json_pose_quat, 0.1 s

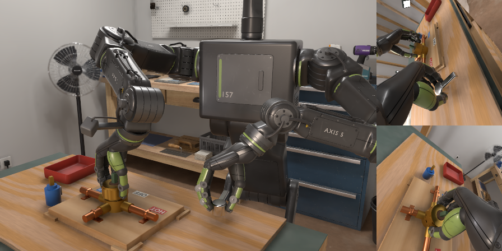R 516 -172 79, 0 0 -100, -41 -91 0, 53, tips 15 11 125, 21 79 126, 4 79 125, -13 74 121, -28 90 109. L 454 51 52, 33 3 -94, -10 100 0, 25, tips 16 -28 124, 21 -68 125, 4 -67 126, -12 -63 122, -28 -65 109. Base. Camera 1094 258 405, -89 -39 -26, -40 92 -1
{"right": {"position": [0.516, -0.172, 0.079], "rotation": [0.001, -0.978, 0.207, 0.002], "gripper": 0.053, "thumb": [0.015, 0.011, 0.125], "index": [0.021, 0.079, 0.126], "middle": [0.004, 0.079, 0.125], "ring": [-0.013, 0.074, 0.121], "little": [-0.028, 0.090, 0.109]}, "left": {"position": [0.454, 0.051, 0.052], "rotation": [0.168, -0.047, 0.985, 0.008], "gripper": 0.025, "thumb": [0.016, -0.028, 0.124], "index": [0.021, -0.068, 0.125], "middle": [0.004, -0.067, 0.126], "ring": [-0.012, -0.063, 0.122], "little": [-0.028, -0.065, 0.109]}, "base": [0.000, 0.000, 0.000]}

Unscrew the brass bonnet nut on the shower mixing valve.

{"right": {"position": [0.516, -0.171, 0.079], "gripper": 0.035, "thumb": [0.017, 0.042, 0.118], "index": [0.021, 0.063, 0.123], "middle": [0.004, 0.070, 0.123], "little": [-0.028, 0.089, 0.109]}, "left": {"position": [0.454, 0.052, 0.052], "gripper": 0.010, "thumb": [0.018, -0.045, 0.119], "index": [0.020, -0.056, 0.121], "middle": [0.005, -0.062, 0.124]}}
